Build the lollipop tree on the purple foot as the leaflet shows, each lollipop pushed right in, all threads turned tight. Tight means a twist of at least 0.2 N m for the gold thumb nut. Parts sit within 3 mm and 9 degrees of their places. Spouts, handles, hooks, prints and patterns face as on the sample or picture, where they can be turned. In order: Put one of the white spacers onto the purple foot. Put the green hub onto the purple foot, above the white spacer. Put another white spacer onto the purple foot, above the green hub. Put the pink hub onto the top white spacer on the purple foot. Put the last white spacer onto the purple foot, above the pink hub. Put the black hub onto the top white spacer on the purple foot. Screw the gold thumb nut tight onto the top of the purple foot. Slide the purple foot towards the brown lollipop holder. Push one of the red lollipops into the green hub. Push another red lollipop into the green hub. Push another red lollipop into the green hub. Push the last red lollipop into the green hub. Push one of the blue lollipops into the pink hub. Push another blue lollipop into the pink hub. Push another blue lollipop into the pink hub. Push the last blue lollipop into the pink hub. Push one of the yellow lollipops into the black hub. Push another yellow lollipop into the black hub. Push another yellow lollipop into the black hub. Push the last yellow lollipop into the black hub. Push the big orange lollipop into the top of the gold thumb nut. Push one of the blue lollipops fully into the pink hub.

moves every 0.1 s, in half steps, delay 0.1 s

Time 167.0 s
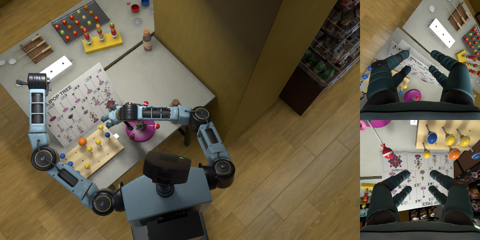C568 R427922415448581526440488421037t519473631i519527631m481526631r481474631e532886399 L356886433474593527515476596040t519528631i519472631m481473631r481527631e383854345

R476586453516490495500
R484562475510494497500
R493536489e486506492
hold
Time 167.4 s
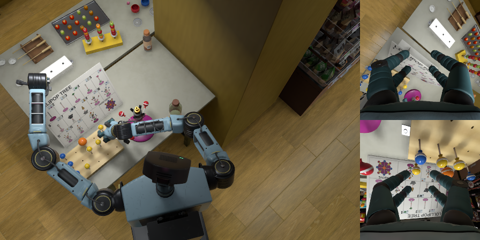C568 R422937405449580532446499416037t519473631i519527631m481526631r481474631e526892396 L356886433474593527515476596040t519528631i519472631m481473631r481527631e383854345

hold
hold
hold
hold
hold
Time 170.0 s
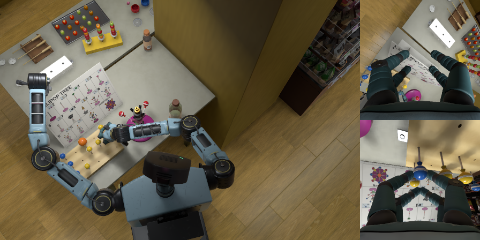C568 R419945407449580532446499416018t519483629i519518630m481505626r481495626e524893394 L355886433474593527515476596040t519528631i519472631m481473631r481527631e383854345

R514400541486518505500
R525396575475534506500
R539402609463552509500
R556414630451566510500
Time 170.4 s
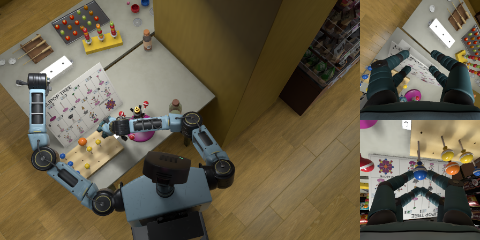C568 R421932412450581531440494420018t519483629i519518630m481505626r481495626e525889396 L356886433474593527515476596040t519528631i519472631m481473631r481527631e383854345

R577426639445580513500
R595436635440590512500
R615446623439598510500e535470520
R633454606440604509500
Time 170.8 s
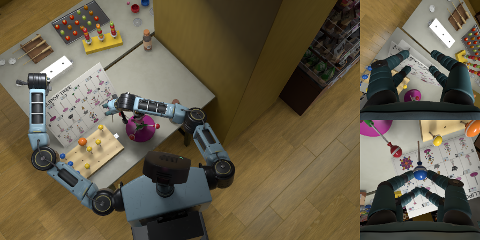C568 R431920432457586526416472454018t519483629i519518630m481505626r481495626e528884398 L356886433474593527515476596040t519528631i519472631m481473631r481527631e383854345

R651462583441606507500
R662468558444608504500
R673478526448604502500
R675486497454600500500
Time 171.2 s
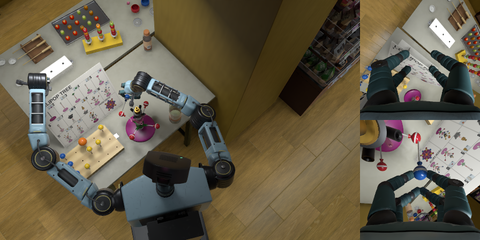C568 R452914447465592518409462516018t519483629i519518630m481505626r481495626e538882402 L356886433474593527515476596040t519528631i519472631m481473631r481527631e383854345

R669496469461588498500e623528502
R655504451468574495500e620528492
R624514442477556494500
R588522442484538495500
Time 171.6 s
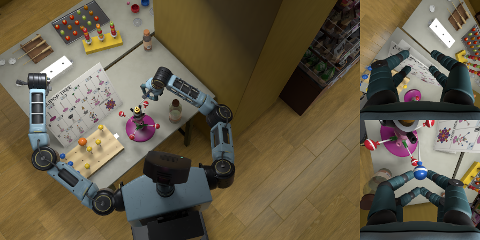C568 R478912445472595513430471565018t519483629i519518630m481505626r481495626e557886403 L356886433474593527515476596040t519528631i519472631m481473631r481527631e383854345

R546526454490522497500
R513526467
R498520480
Rt500529485i500456468
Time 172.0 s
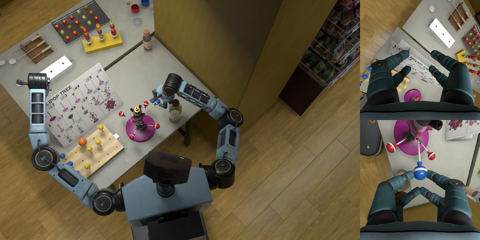C568 R489916438476596510441477578018t519483629i519518630m481505626r481495626e566890400 L356886433474593527515476596040t519528631i519472631m481473631r481527631e383854345

hold
hold
hold
hold
hold
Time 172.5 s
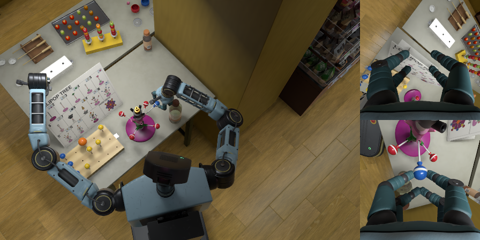C568 R488917437476597510442478578018t518483629i519518630m481505626r481495626e566891400 L356886433474593527515476596040t519528631i519472631m481473631r481527631e383854345

R501500498
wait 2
R506504499502502501500
R507508501502504504500
R504512498
R500514497
R492514494
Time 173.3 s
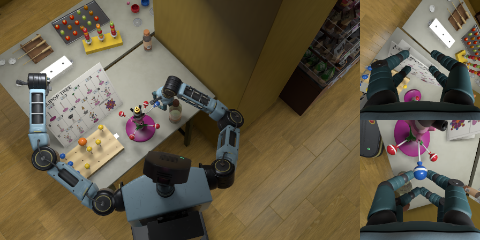C568 R488918437475596511443477579018t518483629i519518630m481505626r481495626e567891400 L356886433474593527515476596040t519528631i519472631m481473631r481527631e383854345

R486516492
R481520488
R480522487
R478526486
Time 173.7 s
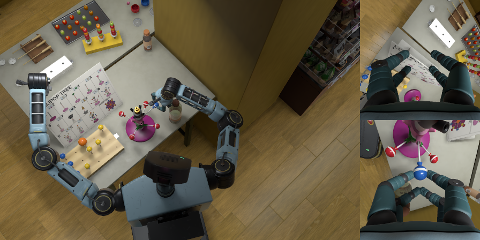C568 R487921436475596511443476579018t518483629i519518630m481505626r481495626e567893400 L356886433474593527515476596040t519528631i519472631m481473631r481527631e383854345

R475526486
R479522488
hold
hold
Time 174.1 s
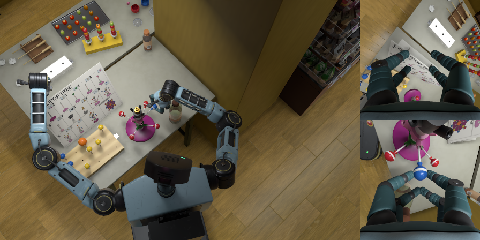C568 R484923435474596511444476579018t518483629i519518630m481505626r481495626e565894399 L356886434474593527515476596040t519528631i519472631m481473631r481527631e383854345

Rt501529484i500456469
hold
hold
R497504495t500516493i500474488m500484490r500517490 L498506486500500497500t500498500i500504499m500504499r500496499
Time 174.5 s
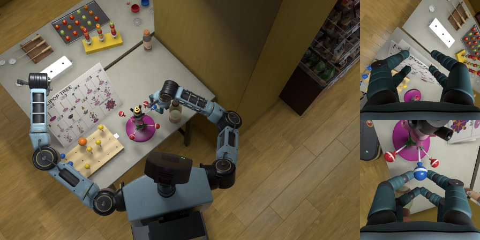C568 R484923435474596511444476579018t518484629i519518630m481505626r481495626e565894399 L356886433474592527515476596040t519528631i519472631m481473631r481527631e383854345

R500500497t499500500i500499500m500499500r500499500 L498514470501500493500t500494499i500510498m500510498r500490498
R500498497501500498500t500498500i500502500m500502500r500498500 L500530442501498483500t500498500i500504500m500504500r500496500
R500498497t500496500i500504500m500504500r500496500 L502546413502496471500t500501501i500498501m500497501r500503501
Rt501491501i500508500m500513502r500487502 L506564382500492454500
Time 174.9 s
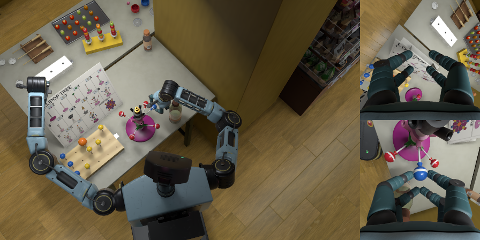C568 R484923435474596511443476579024t518481630i519521631m481507627r481493627e565894399 L356889429478594527513475596030t519525630i519478630m481478630r481522630e380855341

R504496498t501489501i500509500m500516503r500485503 L510578363500490439500
R510484500t500493501i500505500m500515503r500485503 L512588355497488426500
R519470502t500498501m500511503r500490503 L515594354493486418500
R525458504r500493502 L517600361489486413500
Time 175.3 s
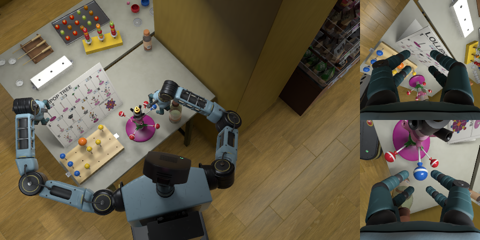C568 R484922435475596511443476579041t519471631i519528631m481522629r481478629e565894399 L358901409506596527500473596036t519527632i519474631m481474631r481527631e372862323

R526454505m500504501 L521606366485486412500
R519466505 L526614373482488415500
L530622381480490421500
R507492501r500499500 L534624402482492432500
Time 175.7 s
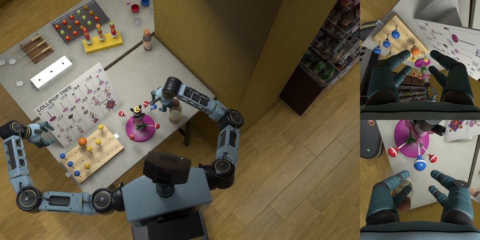C568 R488916435474596511443476579040t518472631i519528631m481527631r481473631e567891400 L362918388546586521484485597037t519527632i519474631m481473631r481527631e370869308

L535618426483494446500
L530594455488496463500
L524568476
L516540490496498489500
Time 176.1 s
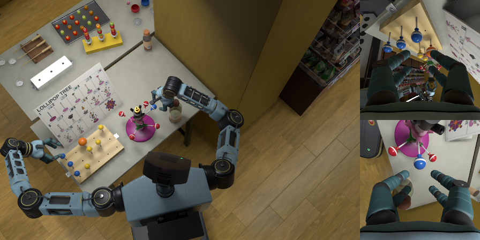C568 R488916436475596511443476579040t518472631i519528631m481527631r481473631e567891400 L367935377568571516478498598037t519527632i519474631m481473631r481527631e370873306

hold
L505506497
hold
hold
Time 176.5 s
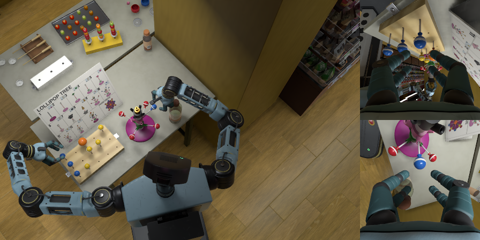C568 R488916436475596511443476579040t518472631i519528631m481527631r481473631e567891400 L368939377570569516478500597037t519527632i519474631m481473631r481527631e370875308

hold
L508514499
L514530501
L520542503
L520544503502502501500t500493500i500506500m500506500r500494500
